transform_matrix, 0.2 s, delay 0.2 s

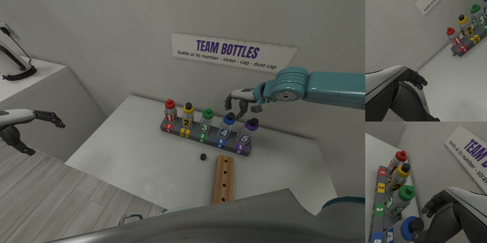R 441 -290 236, -1 0 -100, 96 27 -1, 42, tips 15 18 125, 21 75 126, 4 76 126. L 397 373 293, 0 0 -100, -90 43 0, 85, tips 15 3 124, 21 -97 125, 4 -97 125. Base. Camera 127 -13 622, 61 -11 -78, -18 -98 0
right matrix: -0.274 0.962 -0.006 0.441 0.962 0.274 0.002 -0.290 0.003 -0.005 -1.000 0.236; gripper: 0.042; thumb: 0.015 0.018 0.125; index: 0.021 0.075 0.126; middle: 0.004 0.076 0.126
left matrix: -0.430 -0.903 0.001 0.397 -0.903 0.430 -0.003 0.373 0.002 -0.003 -1.000 0.293; gripper: 0.085; thumb: 0.015 0.003 0.124; index: 0.021 -0.097 0.125; middle: 0.004 -0.097 0.125
base: 0.000 0.000 0.000

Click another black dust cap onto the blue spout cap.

right matrix: -0.274 0.962 0.003 0.443 0.962 0.274 0.000 -0.291 0.000 0.002 -1.000 0.222; gripper: 0.037; thumb: 0.015 0.022 0.124; index: 0.021 0.074 0.125; middle: 0.004 0.074 0.125
left matrix: -0.430 -0.903 0.001 0.397 -0.903 0.430 -0.003 0.373 0.002 -0.002 -1.000 0.293; thumb: 0.015 0.003 0.125
